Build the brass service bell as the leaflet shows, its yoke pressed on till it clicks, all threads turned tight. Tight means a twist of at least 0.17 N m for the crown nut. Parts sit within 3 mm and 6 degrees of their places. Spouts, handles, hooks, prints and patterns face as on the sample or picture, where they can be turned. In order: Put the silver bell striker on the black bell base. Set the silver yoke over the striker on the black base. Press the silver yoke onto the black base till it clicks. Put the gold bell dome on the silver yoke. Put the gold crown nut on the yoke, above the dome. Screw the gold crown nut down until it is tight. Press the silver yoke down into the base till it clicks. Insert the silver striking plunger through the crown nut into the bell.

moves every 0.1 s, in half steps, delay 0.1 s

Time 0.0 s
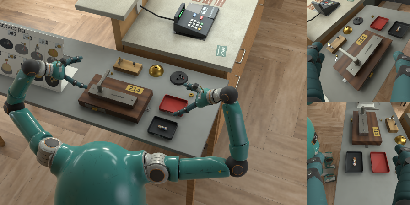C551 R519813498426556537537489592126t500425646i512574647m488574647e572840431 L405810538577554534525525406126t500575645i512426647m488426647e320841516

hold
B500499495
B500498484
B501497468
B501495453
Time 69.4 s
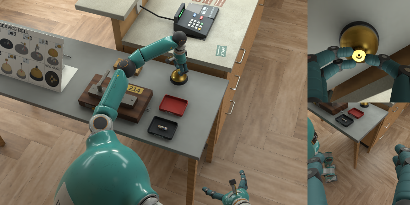C551 R552813400481556581595489530126t500425646i512574647m488574647e535840317 L520867590500600500475500597016t500518629i512483631m488488630e454826559

L500502496500612500500m500504498
L499502497502612501500
L499502497502612501500
L499502497500612500500
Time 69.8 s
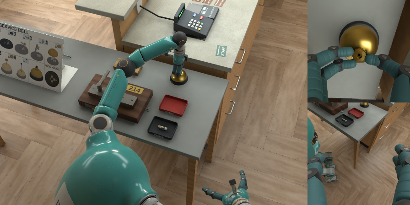C551 R552813400481556581595489530126t500425646i512574647m488574647e535840317 L520867589500600500555500583015t500518629i512483631m488489630e454825559

L499502497500612500500
L498502499501612498500
L496502498501612498500
L498502499503612499500
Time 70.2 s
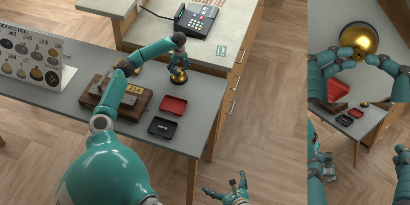C551 R552813400481556581595489530126t500425646i512574647m488574647e535840317 L519867589500600499599500515015t500518629i512483631m488489630e453826559

L497502501502612501500
L497502501500612500500
L499502502500612500500
L499502502501612498500
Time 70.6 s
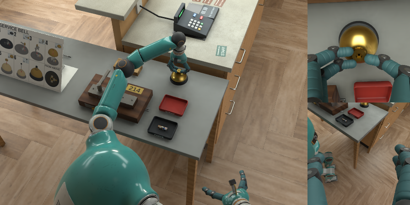C551 R552813400481556581595489530126t500425646i512574647m488574647e535840317 L518867589500600499577500436015t500518629i512483631m488489630e452827560

L499502502501612498500
L501502503500612500500
L501502503502612501500e501496498
L502502501503612499500
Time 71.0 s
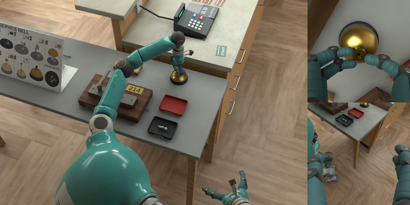C551 R552813400481556581595489530126t500425646i512574647m488574647e535840317 L518867590500600499504499400015t500518629i512483631m488489630e452827560

L502502501500614500500i500509495m500503499
L504502502500614500500
L504502502500604500500
L503502499500566500500
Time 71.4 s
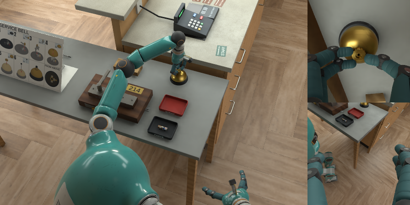C551 R552813400481556581595489530126t500425646i512574647m488574647e535840317 L518867590500600500429500430015t500518629i512483631m488489630e453827559

L501502498500524500500
L501502498
hold
L500500500500500500500
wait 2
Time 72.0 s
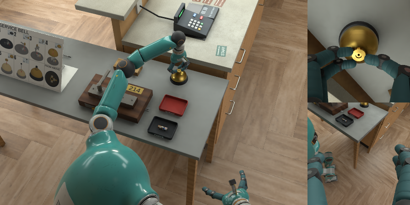C551 R552813400481556581595489530126t500425646i512574647m488574647e535840317 L518867591500600500416500445015t500518629i512483631m488489630e453827559

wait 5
Lt500494497m500502500
L501502498500496500500t500497499i500505498m500501500
L501502498500490500500t500501500i500499500m500499500
L501502498500472500500t500502500i500498500m500498500
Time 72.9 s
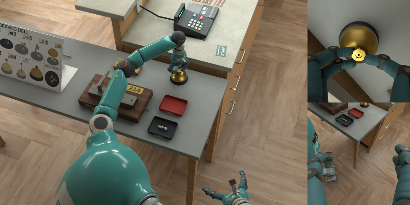C551 R552813400481556581595489530126t500425646i512574647m488574647e535840317 L518867590500600500420500440016t500519629i512483631m488488630e453827559

L499502497500452500500t500503500i500497500m500497500
L499502497500424500500t500503500i500496500m500497500
L499500497498400499500
L499500497498390499500t500501500i500499500m500498500
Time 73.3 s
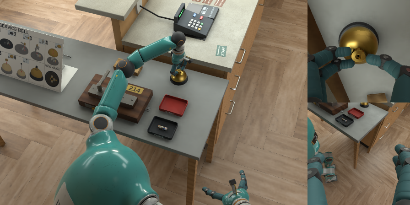C551 R552813400481556581595489530126t500425646i512574647m488574647e535840317 L518868590501600500469500405023t500522629i512479631m488485630e453827560

L499500497500388500500
L499500497499386502500i500501500m500496500
L501500498498386499500t500499500
L502500496498386499500
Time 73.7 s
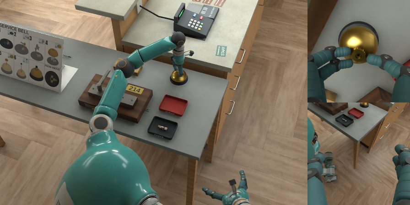C551 R552813400481556581595489530126t500425646i512574647m488574647e535840317 L518868589500600500542500409024t500522629i512479631m488482630e452827560

L501500498500386500500i500501499
L503500499499388502500
L504500497498386499500e503490499
L503500499498386499500
